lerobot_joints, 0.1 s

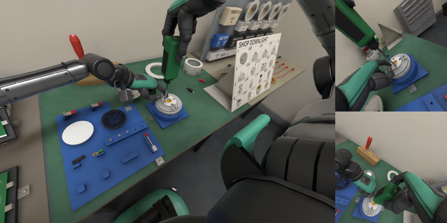R joints 144 82 -93 134 88 -92 58, 425 -264 1041, 0 2 -100, 99 -14 0, 36, tips 16 19 125, 25 70 126, 7 70 126, -10 43 56, -22 42 51. L joints 97 8 -90 86 97 -42 -19, 456 -221 840, 0 -20 -98, 0 98 -20, 0, tips 33 -78 95, 29 -110 121, 5 -40 64, -10 -37 59, -22 -38 55. Torso joints 152. Base. Head -35 39. Camera 175 -49 1185, 46 -45 -77, -56 -82 14
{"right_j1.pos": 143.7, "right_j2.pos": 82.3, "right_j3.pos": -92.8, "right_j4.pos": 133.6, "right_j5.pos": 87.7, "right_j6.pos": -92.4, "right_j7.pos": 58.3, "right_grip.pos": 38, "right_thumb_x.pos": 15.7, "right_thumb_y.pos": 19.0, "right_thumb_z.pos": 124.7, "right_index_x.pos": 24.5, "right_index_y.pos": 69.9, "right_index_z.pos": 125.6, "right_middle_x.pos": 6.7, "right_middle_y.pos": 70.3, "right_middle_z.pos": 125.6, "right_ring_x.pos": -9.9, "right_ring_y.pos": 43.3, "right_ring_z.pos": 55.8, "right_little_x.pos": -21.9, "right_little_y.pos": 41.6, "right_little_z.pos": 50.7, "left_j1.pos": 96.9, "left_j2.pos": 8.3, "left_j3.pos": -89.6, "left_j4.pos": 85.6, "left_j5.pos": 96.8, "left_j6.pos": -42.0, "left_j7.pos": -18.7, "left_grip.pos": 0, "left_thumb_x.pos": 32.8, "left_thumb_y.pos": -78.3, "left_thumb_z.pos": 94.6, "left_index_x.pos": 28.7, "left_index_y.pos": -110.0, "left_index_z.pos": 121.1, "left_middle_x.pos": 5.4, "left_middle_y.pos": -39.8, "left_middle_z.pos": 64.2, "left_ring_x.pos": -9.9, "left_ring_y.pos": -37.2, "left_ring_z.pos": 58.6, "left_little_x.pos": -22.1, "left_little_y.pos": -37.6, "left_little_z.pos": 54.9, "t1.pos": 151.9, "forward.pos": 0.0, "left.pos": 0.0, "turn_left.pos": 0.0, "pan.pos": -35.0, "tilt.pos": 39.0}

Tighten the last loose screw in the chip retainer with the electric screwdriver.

{"right_j1.pos": 143.3, "right_j2.pos": 82.7, "right_j3.pos": -92.9, "right_j4.pos": 133.9, "right_j5.pos": 87.2, "right_j6.pos": -92.1, "right_j7.pos": 58.3, "right_grip.pos": 22, "right_thumb_x.pos": 18.7, "right_thumb_y.pos": 50.1, "right_thumb_z.pos": 115.6, "right_index_x.pos": 22.5, "right_index_y.pos": 54.4, "right_index_z.pos": 121.5, "right_middle_x.pos": 5.8, "right_middle_y.pos": 54.6, "right_middle_z.pos": 119.7, "right_ring_x.pos": -10.0, "right_ring_y.pos": 43.5, "right_ring_z.pos": 55.6, "right_little_x.pos": -21.5, "right_little_y.pos": 41.2, "right_little_z.pos": 51.3, "left_j1.pos": 97.2, "left_j2.pos": 7.7, "left_j3.pos": -90.2, "left_j4.pos": 85.1, "left_j5.pos": 96.4, "left_j6.pos": -42.7, "left_j7.pos": -18.4, "left_grip.pos": 0, "left_thumb_x.pos": 32.2, "left_thumb_y.pos": -79.1, "left_thumb_z.pos": 95.0, "left_index_x.pos": 28.1, "left_index_y.pos": -103.1, "left_index_z.pos": 123.4, "left_middle_x.pos": 5.3, "left_middle_y.pos": -39.9, "left_middle_z.pos": 64.4, "left_ring_x.pos": -10.0, "left_ring_y.pos": -37.3, "left_ring_z.pos": 58.5, "left_little_x.pos": -21.5, "left_little_y.pos": -37.7, "left_little_z.pos": 55.4, "t1.pos": 151.7, "forward.pos": 0.0, "left.pos": 0.1, "turn_left.pos": 0.0, "pan.pos": -35.0, "tilt.pos": 39.0}
